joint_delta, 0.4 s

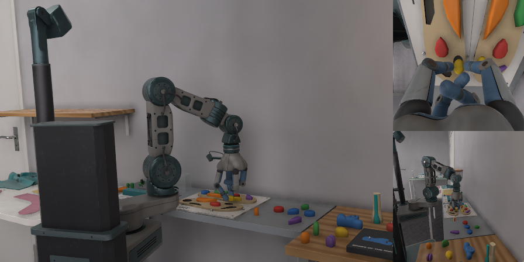R joints 33 18 -7 131 0 56 10, 365 -295 48, 0 0 -100, 49 -87 0, 0, tips 0 -27 158, 28 0 159, 0 -23 98, 16 0 129. Torso joints 502. Base. Camera -1170 -703 464, 94 33 -11, 33 -94 -5

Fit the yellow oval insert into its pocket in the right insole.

R498499495505499501499500t500502499i497500499m500500501r501500499 B500500500
